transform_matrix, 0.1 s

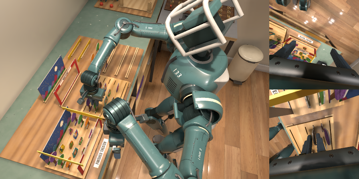R 496 41 108, 0 0 -100, 97 -25 0, 14. L 350 327 328, 0 0 -100, 0 100 0, 110. Base. Camera 314 617 1046, -2 -58 -81, -100 -1 4
right matrix: 0.254 0.967 0.000 0.496 0.967 -0.254 0.003 0.041 0.003 -0.001 -1.000 0.108; gripper: 0.014
left matrix: -1.000 -0.001 0.000 0.350 -0.001 1.000 0.000 0.327 0.000 0.000 -1.000 0.328; gripper: 0.110
base: 0.000 0.000 0.000

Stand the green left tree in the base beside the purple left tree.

right matrix: 0.253 0.967 0.001 0.496 0.967 -0.253 0.003 0.041 0.004 0.000 -1.000 0.108; gripper: 0.019
